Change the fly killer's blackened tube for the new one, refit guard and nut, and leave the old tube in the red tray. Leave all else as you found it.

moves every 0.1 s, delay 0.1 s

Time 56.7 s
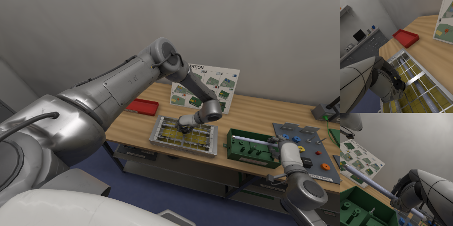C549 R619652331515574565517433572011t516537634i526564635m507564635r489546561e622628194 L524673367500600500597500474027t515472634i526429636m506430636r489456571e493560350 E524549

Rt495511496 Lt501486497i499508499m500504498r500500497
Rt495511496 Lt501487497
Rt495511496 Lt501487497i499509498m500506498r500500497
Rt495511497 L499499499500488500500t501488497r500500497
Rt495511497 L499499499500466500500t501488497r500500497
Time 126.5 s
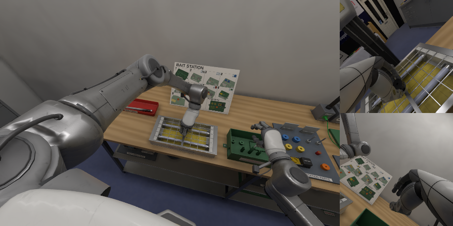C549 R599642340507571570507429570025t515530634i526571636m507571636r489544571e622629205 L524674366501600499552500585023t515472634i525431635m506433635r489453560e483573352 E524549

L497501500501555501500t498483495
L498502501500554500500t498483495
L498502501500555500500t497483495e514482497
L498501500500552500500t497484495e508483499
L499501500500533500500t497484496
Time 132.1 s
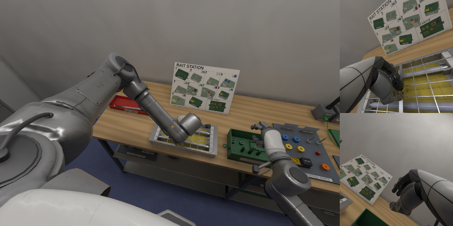C549 R599642341507571570507429571025t515530634i526571636m507571636r489544571e622629205 L524675367501600499521499402036t514475634i526424635m507424635r489456571e456575357 E524549

hold
hold
Lt501497500i500504500m500503500
Lt501496500i500505500m500505500
Lt501496500i500505500
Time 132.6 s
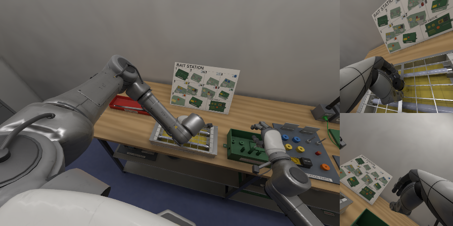C549 R600642340507571570507429571025t515530634i526571636m507571636r489544571e622629205 L524675366500600500525500403035t514475634i526424635m507424635r489456571e458576356 E524549

Lt501496500i500505500m500505500
Li500501500m499500500
Lt500499500i500502500m500501500
Lt500493498i499505498m500503498r500500499
Lt501487496i499508497m500507497r500500497
Lt501484496i498510497m499509497
Lt501485496r500500497
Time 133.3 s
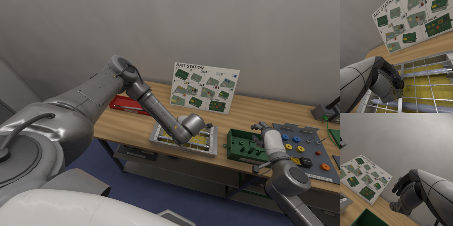C549 R600642340507571570507429571025t515530634i526571636m507571636r489544571e622629205 L524675366500600500525500403025t515470633i526429635m507429635r489456569e458576356 E524549

Lt501485496r500500497
Lt500491498i499507499m500505499r500500497
L500499499500514500500t500491498r500500497e494493502
L500499499500535499500t500491498m500505498r500499497e481485504
L499499499500549499500t500490498r500499497e472481504
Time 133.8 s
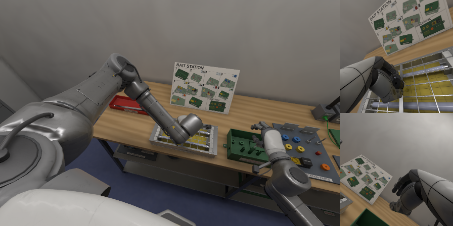C549 R599642340507571570507429571025t515530634i526571636m507571636r489544571e622629205 L524675367499600500510500401025t515470634i525429636m506429635r489456565e457575357 E524549

L499499499500553499500t500489497i499507498r500499497e470480503
L499499499499554499500t500487497i499508498m500506498
L500498499499554499500t500485496i499509497r500499498e473484500
L500498499499555498500t500485496m500507498
L500498499499554498500t500484496r500498499
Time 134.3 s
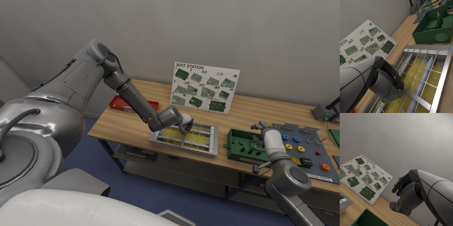C549 R600642340507571570507429571025t515530634i526571636m507571636r489544571e623629204 L525675367499600501422500437024t515471634i525430635m506430635r489455561e443565358 E524549

L499498499499554499500t500484496
L499499499499554499500t500484496i499507498
L499499499499553499500t500484496
L500498499499553499500t500485496i499508498
L500499498499554499500t499485496
